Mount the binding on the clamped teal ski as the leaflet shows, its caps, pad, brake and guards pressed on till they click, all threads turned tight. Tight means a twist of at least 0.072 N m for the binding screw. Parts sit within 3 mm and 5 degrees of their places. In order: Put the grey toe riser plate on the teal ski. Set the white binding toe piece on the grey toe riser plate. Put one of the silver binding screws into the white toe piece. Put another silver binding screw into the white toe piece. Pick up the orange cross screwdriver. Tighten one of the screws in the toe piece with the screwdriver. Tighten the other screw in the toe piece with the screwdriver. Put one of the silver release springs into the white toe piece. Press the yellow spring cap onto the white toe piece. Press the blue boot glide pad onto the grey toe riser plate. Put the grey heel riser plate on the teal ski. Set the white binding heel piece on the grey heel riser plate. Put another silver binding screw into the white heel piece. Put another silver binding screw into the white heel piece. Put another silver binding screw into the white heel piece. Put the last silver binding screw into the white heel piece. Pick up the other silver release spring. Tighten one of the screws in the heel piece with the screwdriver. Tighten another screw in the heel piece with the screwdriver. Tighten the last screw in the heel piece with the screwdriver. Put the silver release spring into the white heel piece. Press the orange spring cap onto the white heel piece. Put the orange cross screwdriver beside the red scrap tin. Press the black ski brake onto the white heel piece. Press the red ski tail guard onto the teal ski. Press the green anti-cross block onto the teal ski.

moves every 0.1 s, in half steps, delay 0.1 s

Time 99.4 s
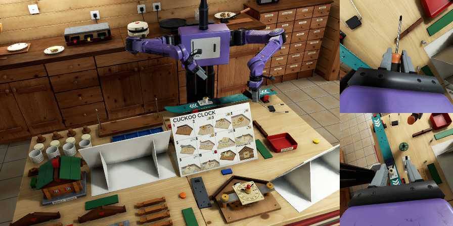C535 R538700631567575505508499400052e431662670 L605729605507600494450498414026e651663671

L369486574512452524500e489468504
L369484571509452527500
L369484571508454526500
L370484569507454528500
L373484569505454526500e485468504
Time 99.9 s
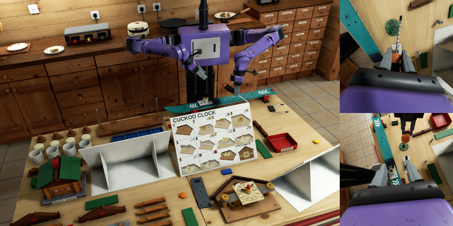C535 R538700631567575505508499400052e431662670 L581725619492600500478498402026e648658670

L386486562503458525500e489472504
L403488552502464521500e489474504
L436492532501476516500
hold
L488500503
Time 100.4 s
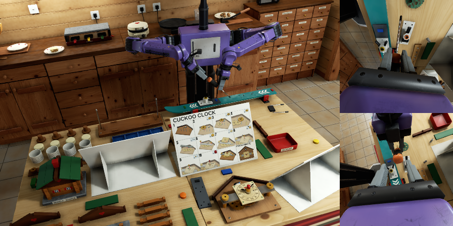C535 R538700631567574505508499400052e431662670 L559722631477597497506498400026e644654670

hold
hold
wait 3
L498502496
hold
hold
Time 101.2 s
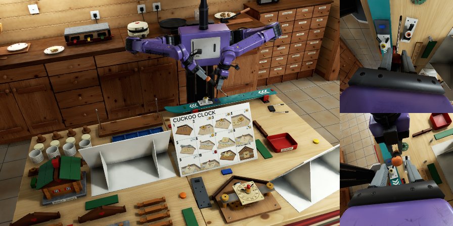C535 R538700631567575505508499400052e431662670 L558722632475597497508499400026e644654670

hold
hold
R517520498
R534538498500502500500
R548554499
R556562499
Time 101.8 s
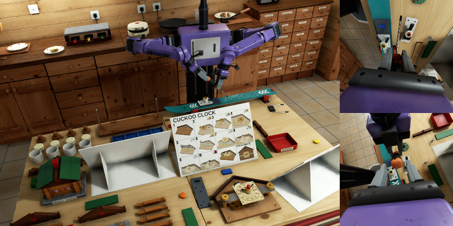C535 R542704631566575504508499400052e434662668 L557722632475597497508499400026e644654669

R553558500
R543550500
R528532499
R514518498
hold
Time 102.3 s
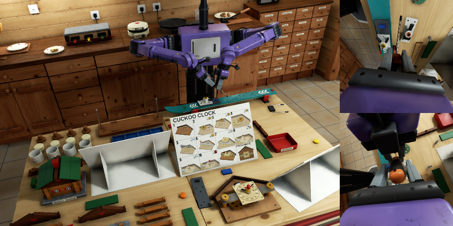C535 R550713631567575504508499400052e439663662 L558722632475597497508499400026e644654669

hold
hold
R501502496500500500460
R501502496500500500460
R500502497500500500466
hold
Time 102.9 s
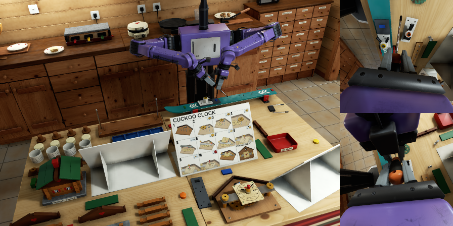C535 R550713631567574504508499400033e439664662 L557722632475597497508499400026e644654669

hold
hold
L500502497500500500516
hold
hold
R501502496
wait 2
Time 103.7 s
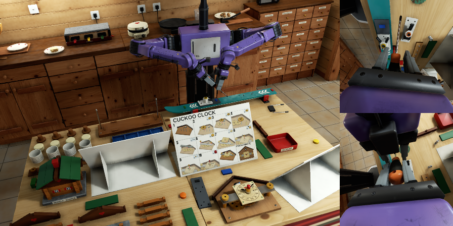C535 R550713631567575504508499400033e439663662 L557722632475597497507499400042e644654669

L505482496
L511460498
L517438498
R501496498 L522432497501500498500
R498472499500494503500 L541458479502500494500e516480525
R494448501500484507500 L560492457502500487500e514494515
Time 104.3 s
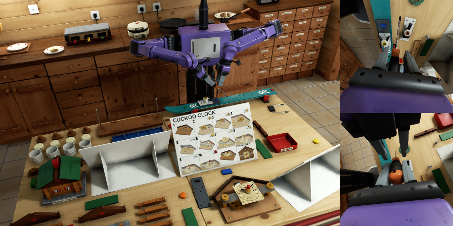C535 R550713631567575504508499400033e439663662 L560713632475597497508499400042e646650672

R486446505497460518500 L581522436504500481500e509506504
R479460512493436530500 L592536424505500476500e506508499
R470476517488418536500 L600540418504500475500e501508496
R461486518484412538500 L599542419502500474500e499508494
R456494519478410536500 L590538428502500477500
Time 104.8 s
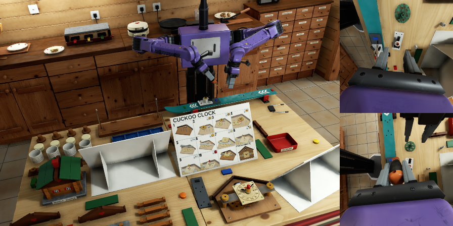C535 R547704633552583519537498407033e445657660 L575715621487599499507500400042e646652672

R452502517473410535500 L575532441503500480500
R454510515469408531500 L549522459
R456516512464408528500
R462524507462410521500
R469530501460412517500 L502502494498500499500
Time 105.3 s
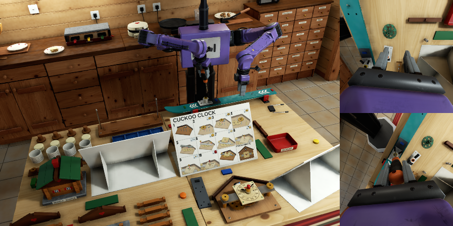C535 R538704637515596522586498449033e455648659 L589720610499600501507501400042e644655669

R480540497464422511500 L500502497
R489544494470436507500
R496534495482458504500
R499520494
hold
